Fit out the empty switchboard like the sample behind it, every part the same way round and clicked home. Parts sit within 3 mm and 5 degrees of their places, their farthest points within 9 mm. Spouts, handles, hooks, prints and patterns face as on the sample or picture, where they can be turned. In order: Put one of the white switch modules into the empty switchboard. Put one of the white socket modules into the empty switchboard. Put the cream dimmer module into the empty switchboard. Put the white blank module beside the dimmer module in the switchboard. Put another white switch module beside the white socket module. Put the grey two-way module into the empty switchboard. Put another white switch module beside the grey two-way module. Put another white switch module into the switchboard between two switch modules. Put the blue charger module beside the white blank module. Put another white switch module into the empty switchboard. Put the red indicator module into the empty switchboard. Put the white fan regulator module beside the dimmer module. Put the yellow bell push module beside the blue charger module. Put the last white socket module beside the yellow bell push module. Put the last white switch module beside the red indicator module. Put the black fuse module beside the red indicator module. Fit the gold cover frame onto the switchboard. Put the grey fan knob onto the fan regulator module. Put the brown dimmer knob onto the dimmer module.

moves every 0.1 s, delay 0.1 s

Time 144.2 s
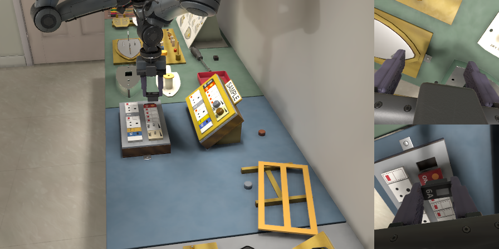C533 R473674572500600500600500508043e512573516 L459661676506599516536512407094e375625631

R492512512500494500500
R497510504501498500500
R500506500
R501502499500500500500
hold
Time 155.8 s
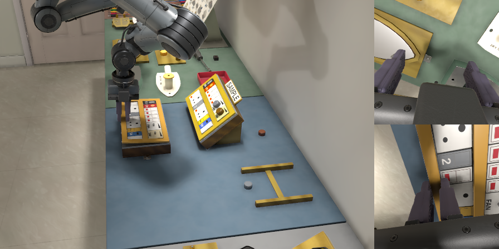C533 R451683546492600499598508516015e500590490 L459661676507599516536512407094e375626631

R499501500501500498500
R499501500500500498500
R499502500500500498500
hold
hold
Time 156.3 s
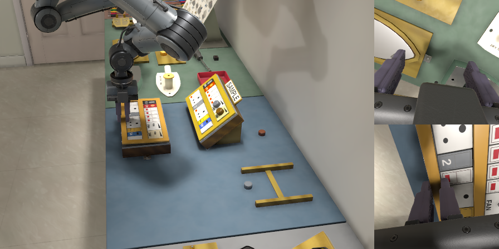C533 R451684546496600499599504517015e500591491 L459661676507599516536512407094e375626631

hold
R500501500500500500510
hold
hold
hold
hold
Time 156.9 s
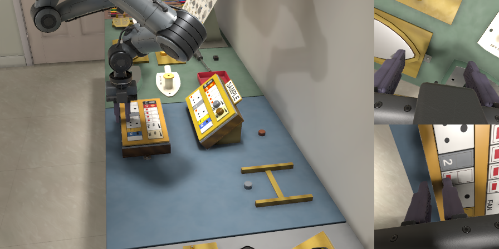C533 R450684546496600500599504517025e500591491 L459661676507599516536512407094e375625631

hold
hold
R505497501500500498527
R509494501501500496500
R514494502501500497500
R518497502
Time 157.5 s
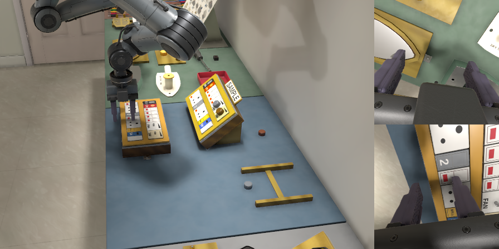C533 R452682546499600500599501517052e500590491 L459661676507599516536512407094e375626631

R516500502
R510503502
R504506501
R500506500
R500505500
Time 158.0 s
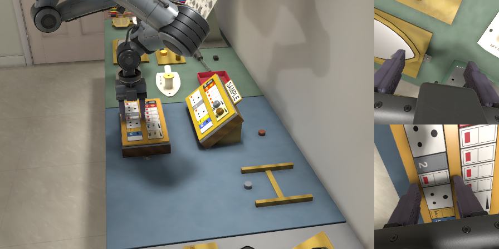C533 R459683547500600500599500517052e501588489 L459661676507599516536512407094e375626631

R500505500
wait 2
R499504500
R499505499
R498507499
R498509499
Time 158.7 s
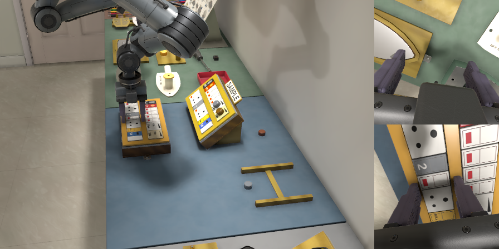C533 R459684547500600500599500517052e501588489 L459661676507599516536512407094e375625631

R498510498
R498510498
R498510498
hold
hold
R499503499
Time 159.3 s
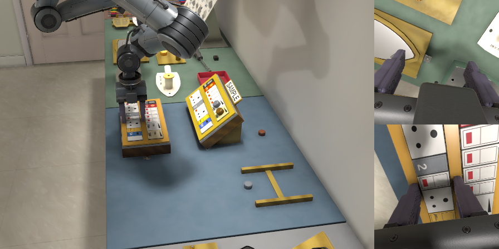C533 R459685547500600500599500517052e500588489 L459661676507599516536512407094e375625631

R499498500
R499497500
R500497500
hold
hold
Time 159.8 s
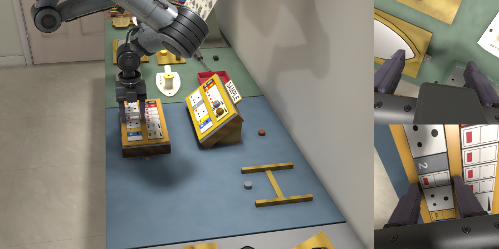C533 R459684547500600500599500517052e501588489 L459661676507599516536512407094e375626631

R500494500
R503489498500501500489
R513487490500502500500
R525489481500504500500
R537493471500507500500
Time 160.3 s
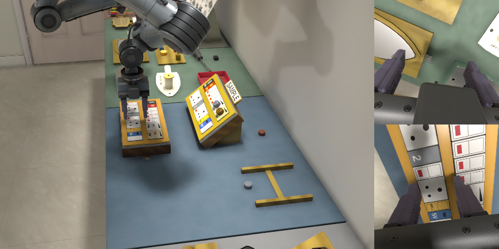C533 R463679544500600500599500514049e502585486 L459661676507599516536512407094e375626631

R544497465500510500500
R547499463500512500500
R548500463500513500500
R548502462500514500500
R548503462500514500500
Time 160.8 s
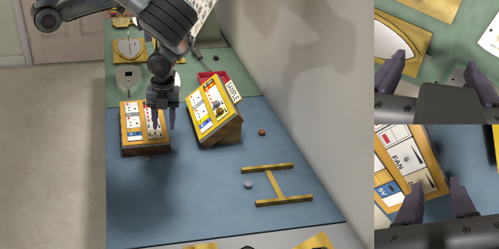C533 R488678524500600500600500493041e494570462 L459661676507599516536512407094e375626630

R548504462500514500500e489485484
R548504463500515499500
R547505463500515499500
R546507462499514500500
R547509462500513500500
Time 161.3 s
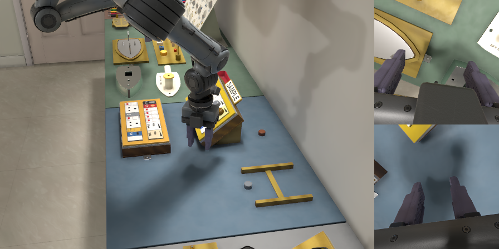C533 R515680503500600500594500465041e487563453 L459661676507599516536512407094e375625631

R547510463500513500500
R544509464500511500500
R540508468500509499500
R532508473499507499500
R525508479499505500500
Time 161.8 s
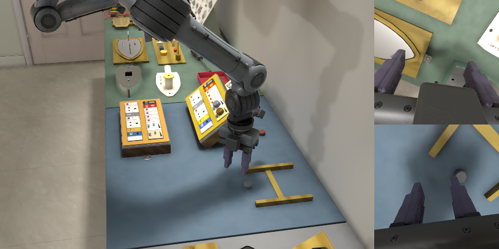C533 R539685483500600501584501446041e490565456 L459661676507599516536512407094e375625631

R517506487500503500500
R509505493500502499500
R504503497
hold
hold
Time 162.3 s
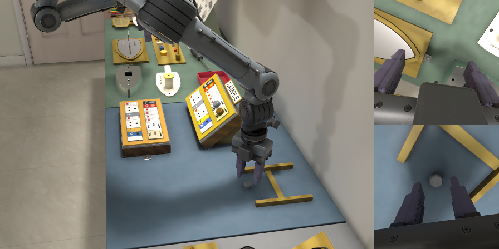C533 R545688478500600500582500442041e493568460 L459661676507599516536512407094e375625631

hold
R499506500
R499512500
R499515501
R500514501
R500510500
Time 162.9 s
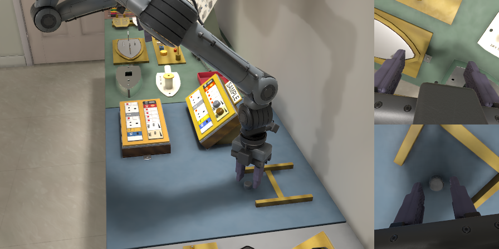C533 R545692478500600500582500442041e494571462 L459661676507599516536512407094e375625631

R500505499
hold
R500500500
R500500501500500500469
R500500500
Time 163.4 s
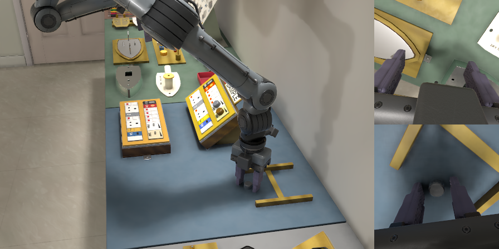C533 R545695478500600500582500442041e494573464 L459661676507599516536512407094e375625631

hold
hold
hold
hold
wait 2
R500495500
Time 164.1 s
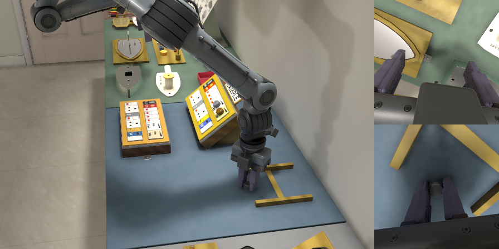C533 R545695478500600500582500442022e494573464 L459661676507599516536512407094e375625631

R498489502
R490486509
R479485518e492486485
R468488527e491487485
R461491534
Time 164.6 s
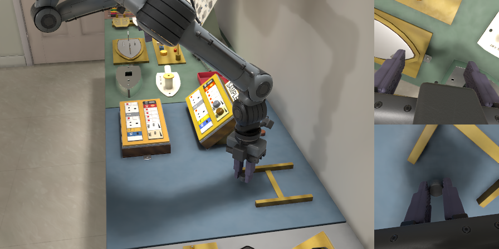C533 R542690481500600500582500442022e492568459 L459661676507599516536512407094e375625631

R457492537
R456493538
R456493538
R456493538
R456494538
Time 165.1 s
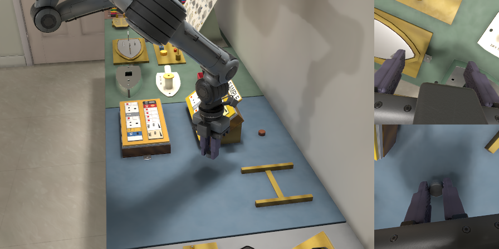C533 R517684503501600500582500442022e488566454 L459661676507599516536512407094e375625631

R456494538
R456493538e511508514
R456493538
R460494535
R463495532
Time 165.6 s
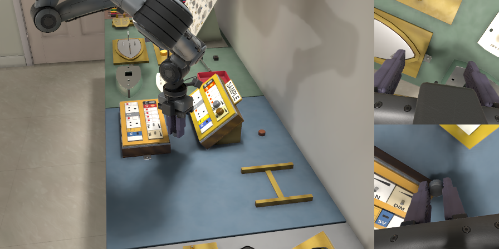C533 R492681524501600500582500442022e492571460 L459661676507599516536512407094e375626631

R470496526
R477498520
R485500513
R491502507
R496502503
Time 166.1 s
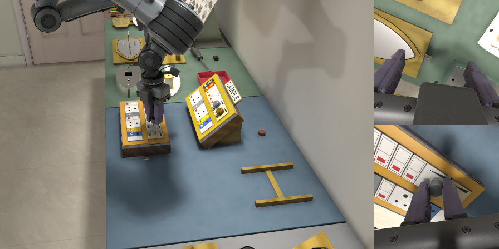C533 R477679537500600500582500442022e497579471 L459661676507599516536512407094e375626631

hold
hold
hold
R501501500
R501503500
R500504500
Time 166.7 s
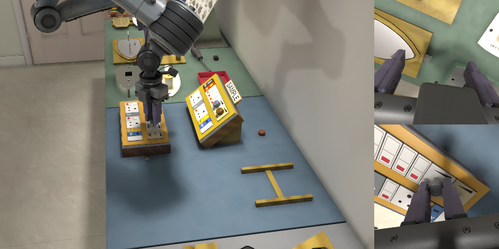C533 R476680538500600500582500442022e497580472 L459661676507599516536512407094e375626631

R499504499
R499505500
R500506500
hold
hold
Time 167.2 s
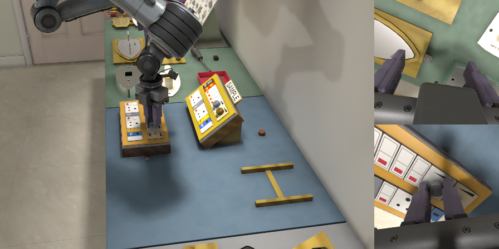C533 R476682538500600500582500442022e497581472 L459661676507599516536512407094e375626631

hold
R500503500
R499505499
R499507499
R498508499
R498509499
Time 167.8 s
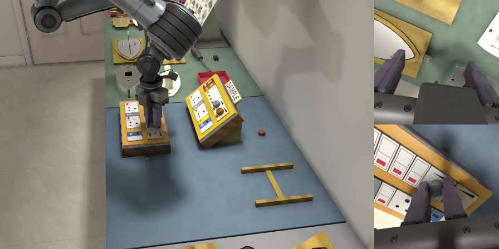C533 R476683538500600501582500442022e496581472 L459661676507599516536512407094e375625631

hold
hold
R498510499
hold
R498512499
hold
R497512498
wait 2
R499507499
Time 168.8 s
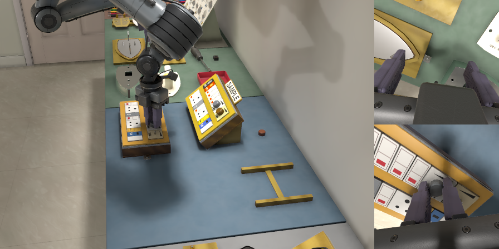C533 R476683538500600501582500442022e496581472 L459661676507599516536512407094e375625631

R500503499499500500510
R500502499499500500509
hold
hold
hold
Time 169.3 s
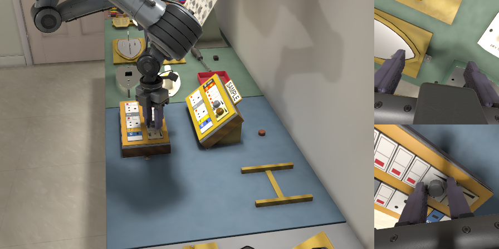C533 R476683537500600500582500442031e496581473 L459661676507599516536512407094e375626631

hold
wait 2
R500494500
R501487499500500500509
R505479493
R510474484500499500500
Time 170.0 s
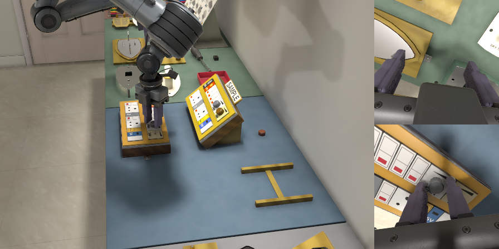C533 R476681537500600500582500443031e497580472 L459661676507599516536512407094e375626631

R519478469500497500500
R526486456500495501500e476469456
R532494450500494501500e471470458
R536499452500493500500e472476466
R543501461500492500500e481483478
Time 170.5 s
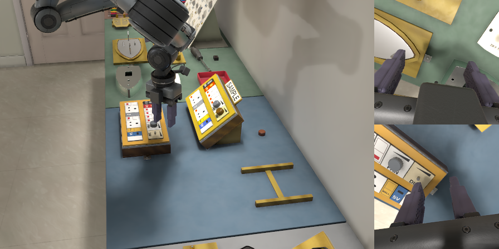C533 R488671519500600500586500448040e487566454 L459661676507599516536512407094e375626630

R550500470500492500500e494488492
R556500481500492500500
R559500492500491499500
R560500501500491499500
R560501507500492500500
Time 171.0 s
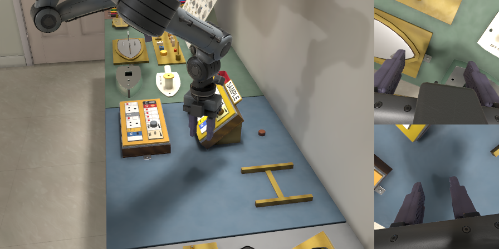C533 R517671504500600500593500462040e486560451 L459661676507599516536512407094e375626631

R559501514500492500500
R557501519499491500500
R553503526499492499500
R548504535500493499500e530505552
R537507544500493500500
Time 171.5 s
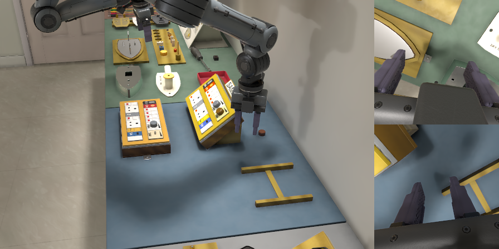C533 R549672513500600500598500478040e503563471 L459661676507599516536512407094e375626631

R527509550500493499500
R518515550500495499500
R513520544500496499500
R508524531500497500500
R504525517
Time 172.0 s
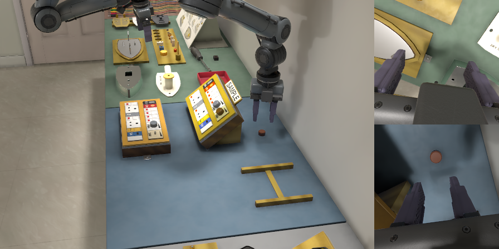C533 R563679539500600501599500489040e512570502 L459661676507599516536513407094e375626631

R502520506
R501513501
R501506499500500499500
R500502500
hold
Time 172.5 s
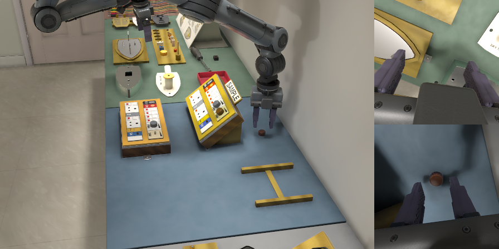C533 R564688544500600500600500490040e511576513 L459661676507599516536512407094e375626631

hold
R500506501
R500512501
R499515501
R500514500
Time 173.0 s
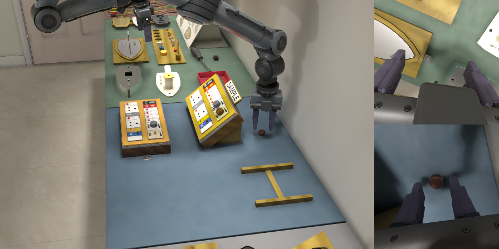C533 R564690544500600501600500490040e510578516 L459661676507599516536512407094e375626631

R500510500
R500505500
hold
hold
R500500500500500500470
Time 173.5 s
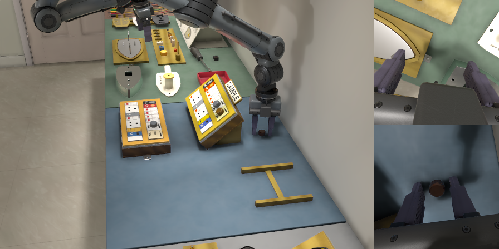C533 R564695544500600500600500490040e508582520 L459661676507599516536512407094e375626631

hold
hold
hold
hold
hold
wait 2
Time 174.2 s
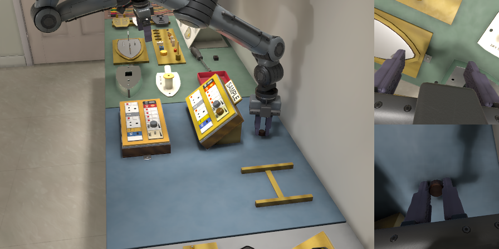C533 R564695544500600500600500490021e508582520 L459661676507599516536512407094e375626631

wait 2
R500494500
R500486500
R501474499
R500465495
R494469476500503500500
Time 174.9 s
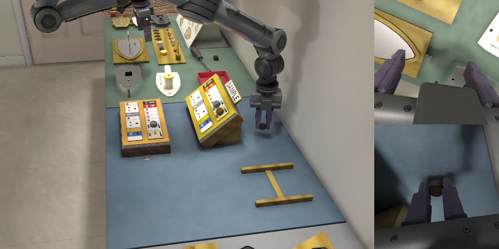C533 R564687544500600500600500491021e511577514 L459661676507599516536512407094e375626631

R488479456500505501500
R481489445500507501500
R477496445500509500500
R466500452500511500500
R455500460500511501500
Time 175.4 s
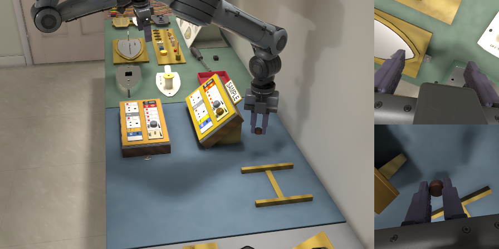C533 R555678518501600500597499478021e508568484 L459661676507599516536512407094e375626630

R447500469500511501500
R443500478500512500500
R440501486500512500500
R439501491501512501500
R439500496501512501500
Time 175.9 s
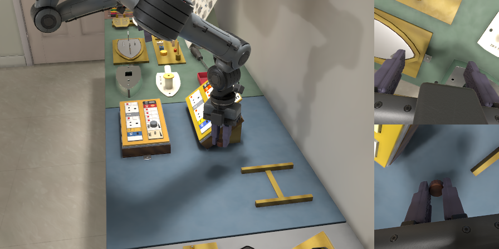C533 R524678505501600500590499456021e491565457 L459661676507599516536512407094e375626630

R439500502500512501500
R440500512500511500500e487500490
R444500522500510500500
R453500531500509500500
R462501537500508501500
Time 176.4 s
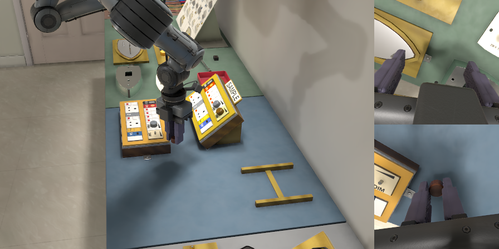C533 R491678511500600500578500438021e482565449 L459661676507599516536512407094e375625631

R471501535500506501500
R479501528500504500500
R486502517500503500500
R492503509
R497503504
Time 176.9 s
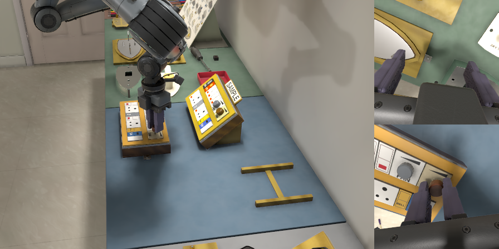C533 R479679526500600500572500431021e489575459 L459661676506599516536512407094e375625631

hold
hold
hold
R500501499
R500503499
R500504500
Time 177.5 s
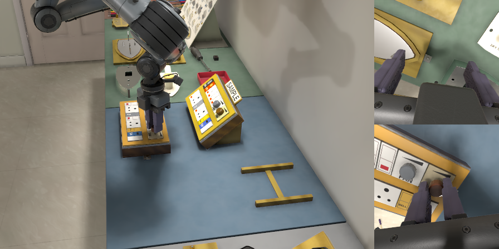C533 R478680526500600500572500431021e489576460 L459661676507599516536512407094e375625631

R500504500
R500505500
R500506500
hold
hold
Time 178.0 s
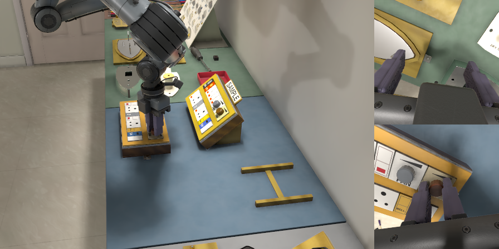C533 R478682526500600500572500431021e489577460 L459661676507599516536512407094e375625631

hold
R499503500
R499505499
R499507499
R498509499
hold
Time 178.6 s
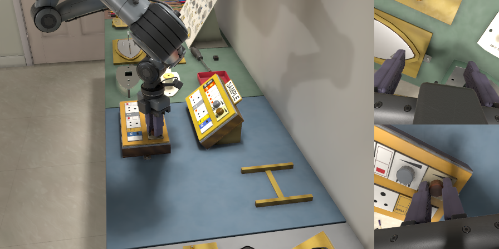C533 R478683526500600500572500431021e489577460 L459661676507599516536512407094e375625631

hold
R499505499
R499502499500500500510
hold
hold
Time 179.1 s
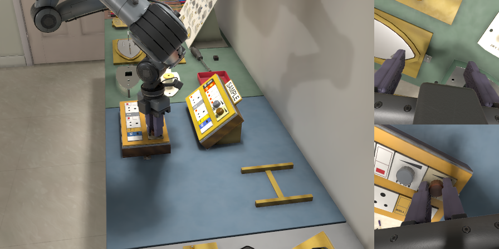C533 R478683526500600501572500431021e488577460 L459661676507599516536512407094e375626631

hold
R500501500
hold
hold
hold
R500494500
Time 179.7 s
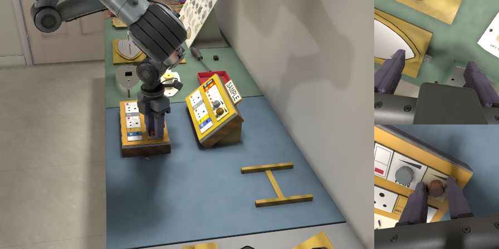C533 R478683526500600500572500431031e488578460 L459661676507599516536512407094e375625631

R499488499500500500529
R496480494
R491474486e493482484
R481475473
R472480462
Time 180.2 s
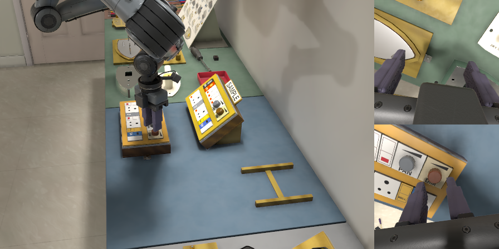C533 R476675523500600501572500431031e487572456 L459661676507599516536512407094e375625631

R469484458
R471487461
R477491468
R482493475
R488495484
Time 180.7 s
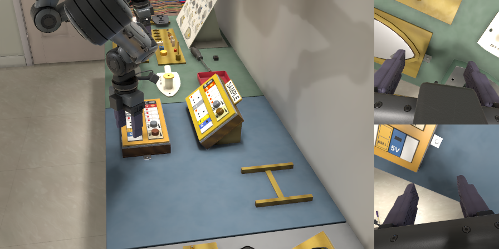C533 R461666502500600500572500431060e462557436 L459661676507599516536512407094e375626630

R494497491
R497499496
hold
hold
hold
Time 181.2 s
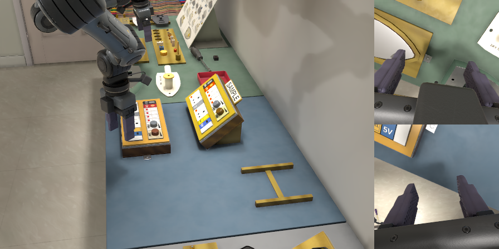C533 R458664497500600501572500431060e454552433 L459661676507599516536512407094e375626631

hold
hold
hold
hold
hold
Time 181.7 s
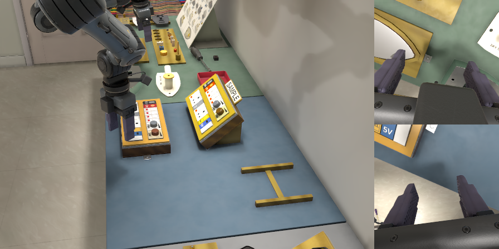C533 R458665497500600500572500431060e454552433 L459661676507599516536512407094e375626631

hold
hold
hold
hold
hold
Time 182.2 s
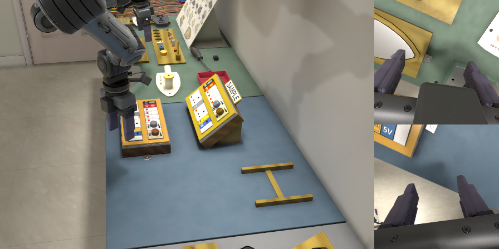C533 R458665497500600500572500431060e454552433 L459661676507599516536512407094e375626631

done
